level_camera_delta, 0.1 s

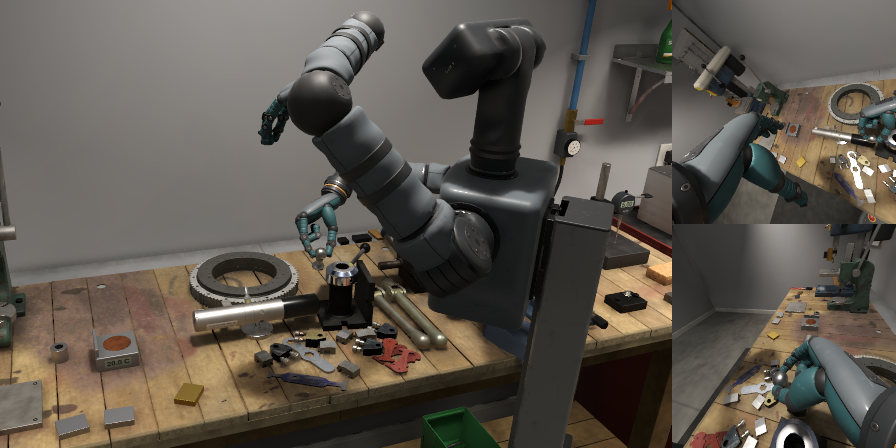R -2 633 1325, 19 74 -64, -94 -5 -33, 10, tips 15 29 124, 15 64 125, 7 45 63, -10 42 56, -22 42 51. L -39 344 1156, 0 100 0, 92 0 -39, 96, tips 15 12 123, 21 -106 124, 4 -106 125, -13 -107 122, -28 -104 102. Camera 1683, 2 39 92, 100 -5 0

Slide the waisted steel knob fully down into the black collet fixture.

R532497538485503492490t502520494i503481493m500500500r500499501l500500500 L500500500500500500500
